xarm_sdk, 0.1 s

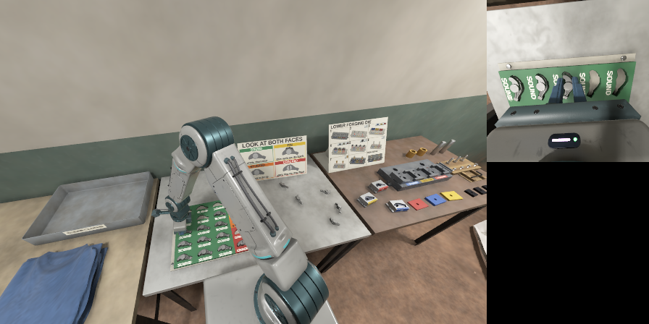R 415 317 36, -1 18 -98, 100 0 -1, 17. Base. Camera 4 130 788, 71 -18 -68, -24 -97 0
arm.set_servo_cartesian([414.6, 317.5, 35.8, -179.5, -10.1, 90.0])
arm.set_gripper_position(132)
base.move(0.0, 0.0, 0.0)

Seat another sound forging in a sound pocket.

arm.set_servo_cartesian([414.7, 318.6, 32.2, -179.6, -6.6, 90.1])
arm.set_gripper_position(5)
